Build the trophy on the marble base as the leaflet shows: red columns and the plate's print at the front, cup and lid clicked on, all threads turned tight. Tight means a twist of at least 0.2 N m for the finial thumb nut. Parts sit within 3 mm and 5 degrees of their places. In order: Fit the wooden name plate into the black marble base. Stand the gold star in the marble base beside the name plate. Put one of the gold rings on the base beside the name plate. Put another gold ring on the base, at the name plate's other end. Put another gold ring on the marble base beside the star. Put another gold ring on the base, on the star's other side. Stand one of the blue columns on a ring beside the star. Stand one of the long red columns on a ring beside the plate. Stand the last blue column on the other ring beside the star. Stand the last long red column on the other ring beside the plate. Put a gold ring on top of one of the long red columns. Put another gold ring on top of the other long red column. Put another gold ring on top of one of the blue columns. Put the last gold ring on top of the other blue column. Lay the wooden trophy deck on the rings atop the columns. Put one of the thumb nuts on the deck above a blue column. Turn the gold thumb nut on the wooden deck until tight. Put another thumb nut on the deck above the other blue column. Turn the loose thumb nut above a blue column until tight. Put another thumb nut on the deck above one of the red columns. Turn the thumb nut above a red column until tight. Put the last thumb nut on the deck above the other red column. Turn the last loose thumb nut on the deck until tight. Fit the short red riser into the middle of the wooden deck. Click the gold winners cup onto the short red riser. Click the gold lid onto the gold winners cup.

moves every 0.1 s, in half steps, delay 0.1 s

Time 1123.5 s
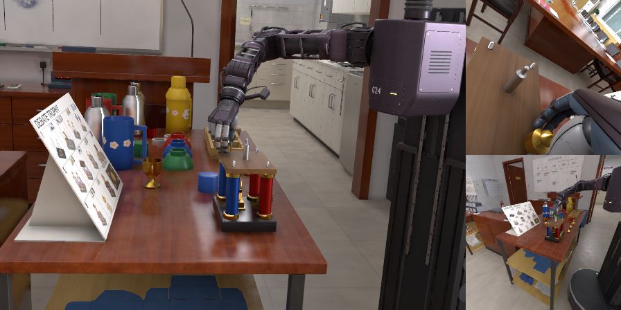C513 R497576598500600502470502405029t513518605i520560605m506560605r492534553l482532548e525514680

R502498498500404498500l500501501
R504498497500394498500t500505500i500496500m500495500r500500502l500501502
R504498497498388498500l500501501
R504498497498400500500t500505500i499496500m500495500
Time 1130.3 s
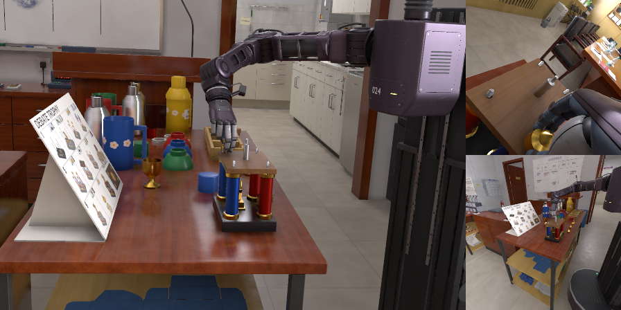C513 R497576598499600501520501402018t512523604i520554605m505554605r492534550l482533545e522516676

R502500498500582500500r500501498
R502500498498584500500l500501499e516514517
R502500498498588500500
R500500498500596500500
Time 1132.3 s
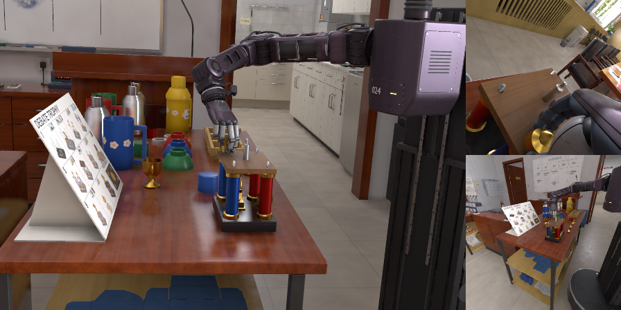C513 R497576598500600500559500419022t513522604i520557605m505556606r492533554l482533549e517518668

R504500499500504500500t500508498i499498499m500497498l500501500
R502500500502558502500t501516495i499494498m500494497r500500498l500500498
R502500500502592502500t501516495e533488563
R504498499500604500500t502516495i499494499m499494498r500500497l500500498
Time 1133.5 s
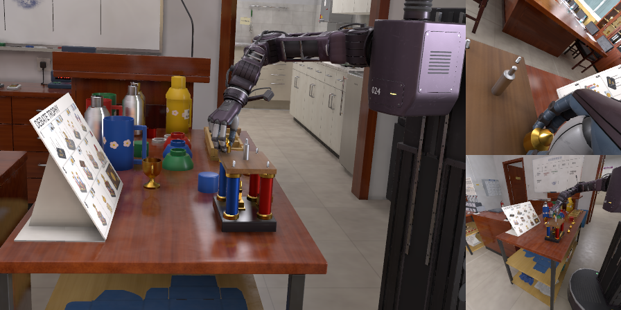C513 R497576599501600501444501417017t512524604i520554604m505553604r492533550l482533545e525518681

R501498496500570502500t500501500i500499500m500499500r500499501l500499501
R501498496500522502500t500498500i500502500m500502500
R501500496500456502500t500497500i500504500m500504500e515486524
R502500498502412500500
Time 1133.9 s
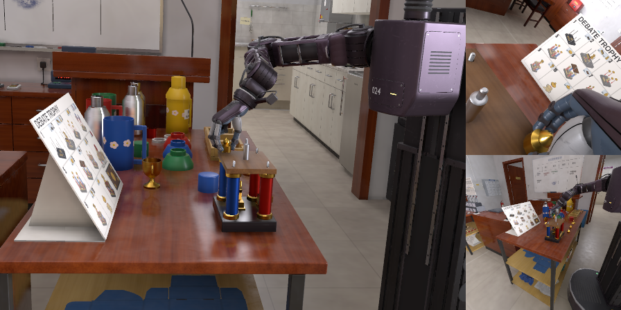C513 R497576598500600500409500458021t511521604i520555605m505554605r492533549l482533545e522521676

R502498500500402500500t501499500i500501500e518468527
R502498500500408500500t501499500i500501500m500503500r500500502l500500501
R500498498498412500500r500500503
R500498498498416500500l500500501
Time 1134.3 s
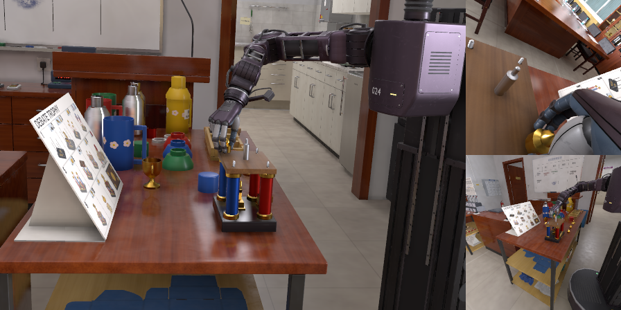C513 R498576598500600501453501412026t512519604i520558605m505558605r492533550l482533545e525516681

R500498498500414500500i500501500r500501503l500500501
R502498498500404500500r500501503l500500501
R504498497500396500500t501505500i500497500m500496500l500500504
R504498497500388498500
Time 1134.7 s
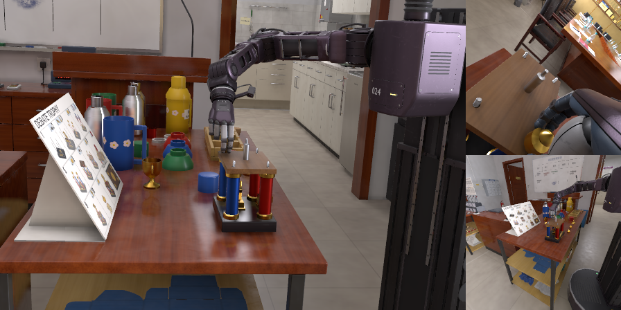C513 R497576598500600501505501400028t512519604i520559605m505559605r492533553l482533546e522516676

R504498497500394498500m500496500e461510426
R504498497500432498500t500499500i500497500m500497500
R504500497500478500500t500501500i500501501m500501501
R504500499502538502500t500509498i499498500m500498499l501500499
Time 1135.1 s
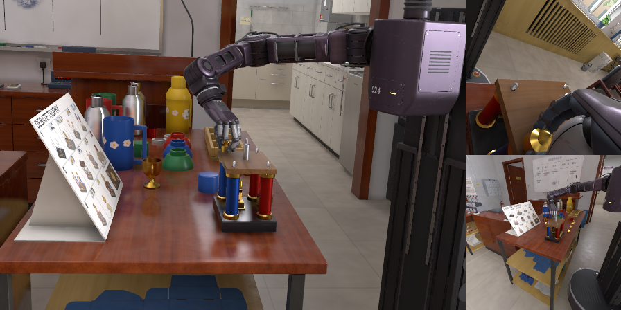C513 R497576598500600500574500432022t513521605i520556605m505555605r492534555l482533550e515518664

R502500502502582502500t501517495i499494498m500494497r500500498l501500498
R502498502500602502500t502521493i499491497m500492496e538486570
R504498499498604502500r500500497l501500498
R504498497498598500500t504519494i499491497m500492497l501500498
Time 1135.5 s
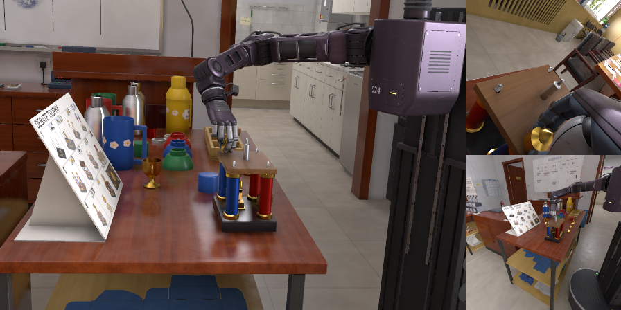C513 R497576598500600501536501407017t511525604i520555605m505554604r492534554l482533548e520517673

R504498497498588500500t505519494r500500498
R505498497500584500500r500500498l500500498
R505498497498584500500r499500498l500500498e513514512
R504498497498588500500
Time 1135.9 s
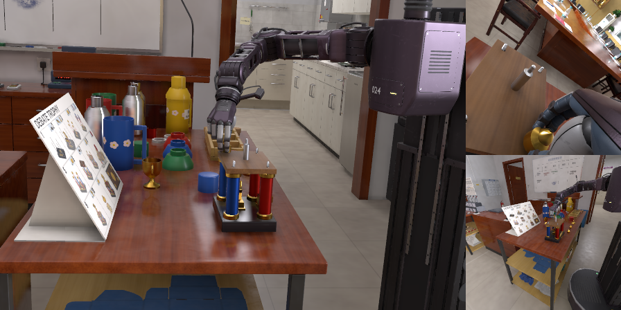C513 R497576599500600502471502404017t510525604i520555605m506553604r492534551l483533546e525515680

R503498495498596502500t506519494r500500498l500501498
R501498496498600502500t505514496i499493499m499494498l500500499
R501496496498580502500t501505499i499498500m500498500r500501500
R501498494498546502500t500499500i500501500m500501500r500500501l500500501
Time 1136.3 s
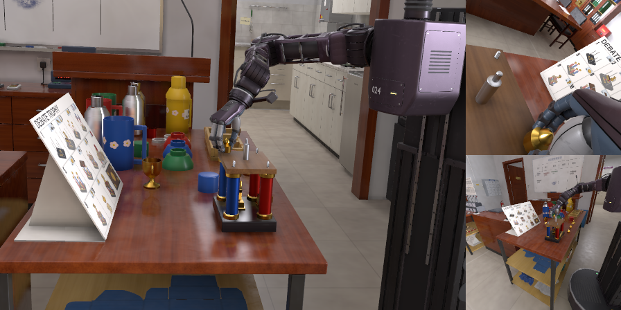C513 R497576599500600501423501436017t510525604i520555604m506553604r492534549l482533544e524520678

R501498494500482502500t500497500i500503500m500503500l500500501
R501498496502424500500t501497500i500504500m500504500
R502498500500404500500i500502500e521466533
R502498500498408500500
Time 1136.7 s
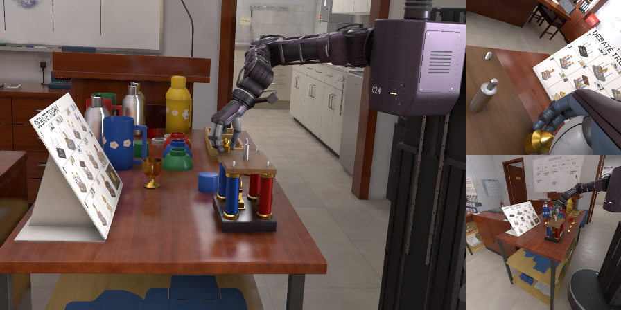C513 R497576598500600501422501438024t510521604i520557605m505556604r492534550l482533545e524520678

R502498498498414500500t501499500m500501500r500500502l500500501
R500498498500414500500t502499500i500501500m500502500r500500503
R500498498500416500500t502499500i500502500r500500503l500501503
R502498498500408500500r500501503l500500503
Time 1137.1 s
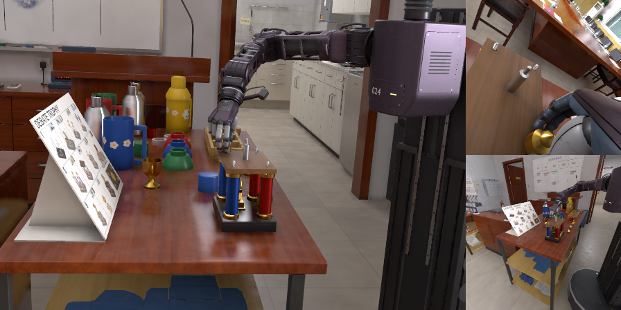C513 R497576598500600501475501403026t511520604i520558605m506558605r492533551l482533546e525515680

R504498497500398498500t501501500i500500501r500500503l500499503
R504498497500390498500t501505500i500496500m500496500l500499502
R504498497498388498500i500495500m500496501e459510427
R504500497500414498500t500504500i500495500m500496501
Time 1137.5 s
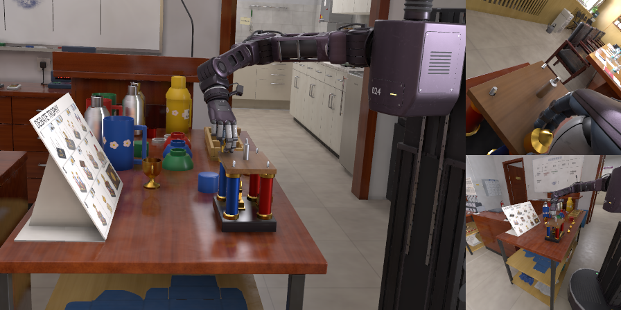C513 R497576598500600501545501411025t512521604i520559606m506559605r492534555l482532549e519518671

R504498497500458500500t500501500i499500500m500501500
Rt500509498i499496499m500497499r500500499
Rt501517495i499493498m499494497r500500498l501501498
Rt502521493i499491497m499492497r500500497
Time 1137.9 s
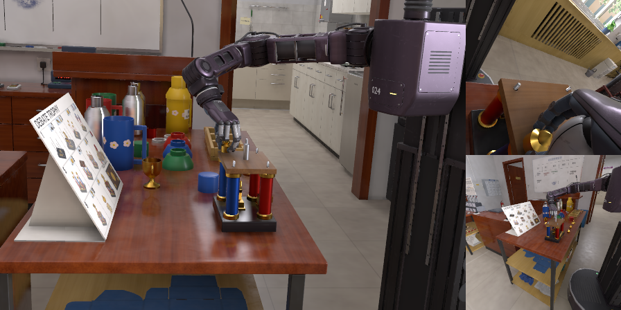C513 R497576598500600500575500434021t513522605i520556605m506556605r492534555l482532550e515518664

R504500497502510502500
R504500497502548502500t502520493i499490497m500491497r500500498l500500498
R502498498500584500500m500492497r500500498
R502498498498604500500r500500498l500500498
